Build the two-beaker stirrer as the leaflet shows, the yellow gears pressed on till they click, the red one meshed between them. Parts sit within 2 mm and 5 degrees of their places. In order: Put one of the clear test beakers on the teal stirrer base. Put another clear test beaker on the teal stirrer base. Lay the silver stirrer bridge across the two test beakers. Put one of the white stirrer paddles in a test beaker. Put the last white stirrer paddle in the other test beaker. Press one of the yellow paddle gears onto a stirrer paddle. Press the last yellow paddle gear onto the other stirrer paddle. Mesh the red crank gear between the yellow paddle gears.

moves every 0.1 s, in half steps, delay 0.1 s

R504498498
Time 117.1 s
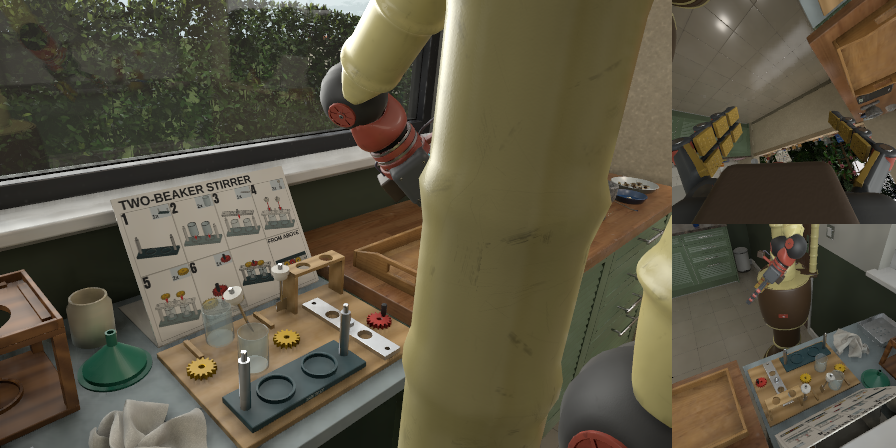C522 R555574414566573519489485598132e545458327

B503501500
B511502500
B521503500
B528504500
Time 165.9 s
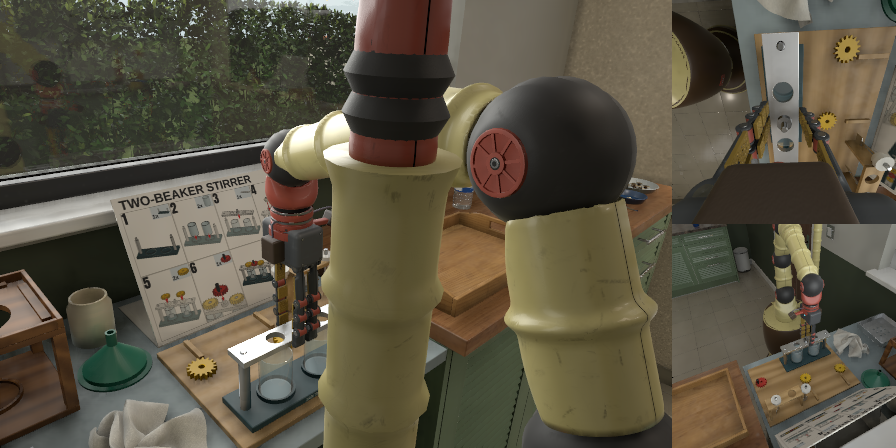C522 R490619420502600499433502574045e541523333

R502502499
R502500499
hold
hold
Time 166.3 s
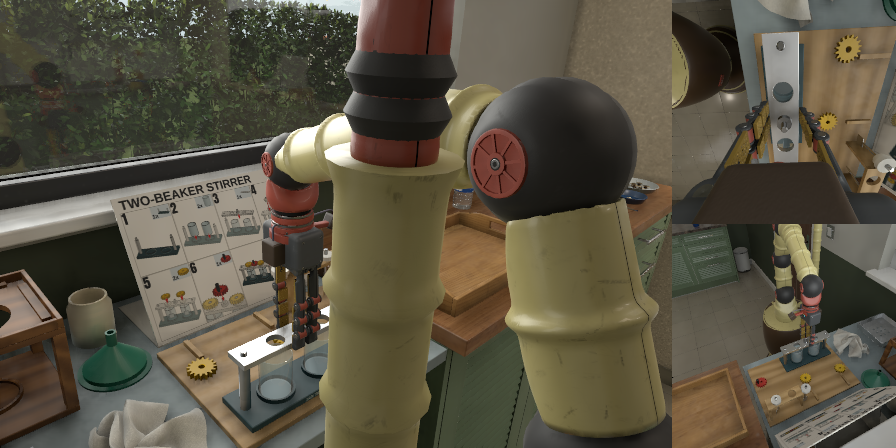C522 R490619420502600499433502574045e541523333

R502496499
hold
hold
hold
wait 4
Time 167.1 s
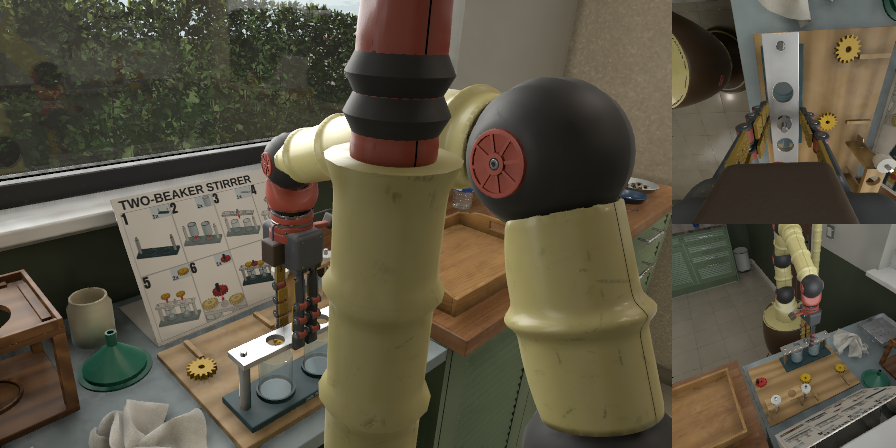C522 R490619420502600499433502574045e541523333

R504496498500500500510
R504496498500500500509
hold
hold
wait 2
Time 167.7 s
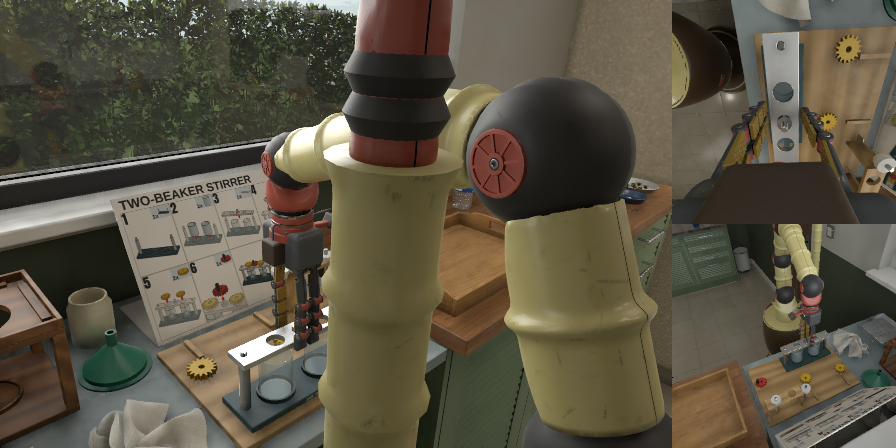C522 R490619420502600499433502574055e541523333

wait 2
R502484499
R501468502501500502497
R499452516508502507500
R499444532516506510500
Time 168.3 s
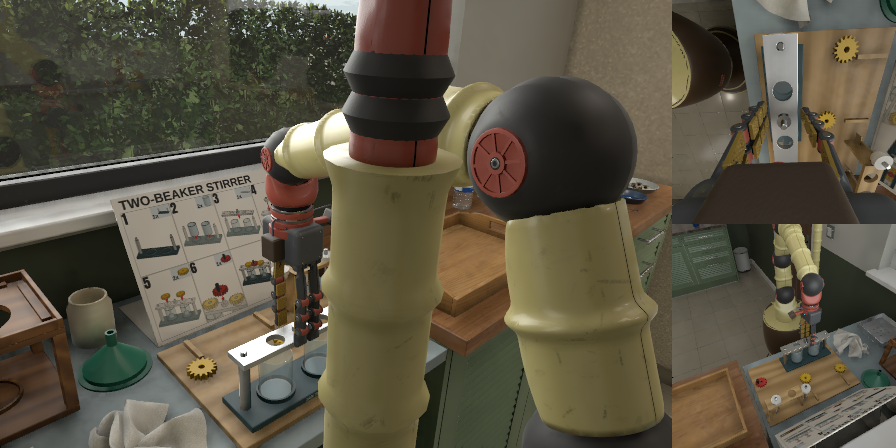C522 R490617420502600499433502574055e541523333

R498438548525508514500
R494440562530510518500
R493444573529512521500
R490456584526516520500
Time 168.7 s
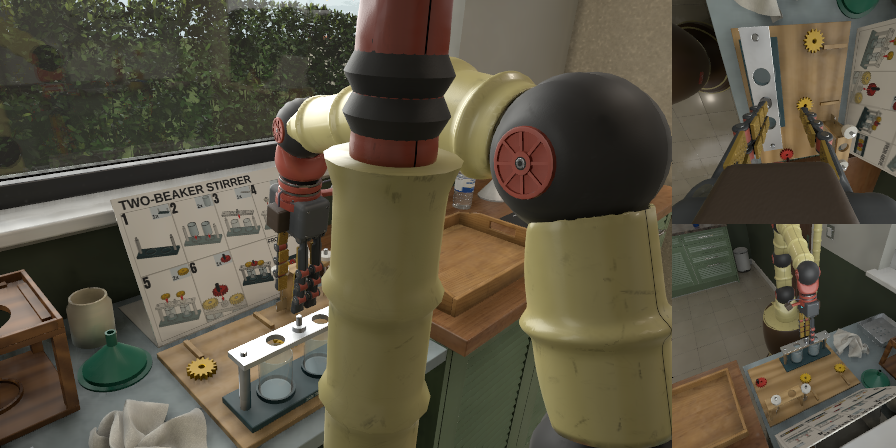C522 R489605430493599515438484576052e544522328

R488480594516522519500
R486504599504526516500
R486520595490524512500
R486522586481518507500
